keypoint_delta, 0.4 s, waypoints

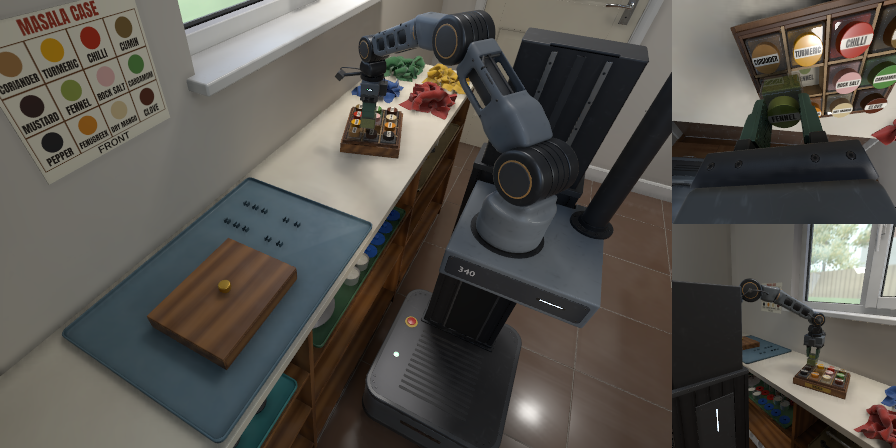R 115 573 1125, -1 100 0, 18 0 98, 35. Base. Camera 703, 1 69 72, 100 -2 0

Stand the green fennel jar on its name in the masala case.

R500500499501499509498499492 B462500499
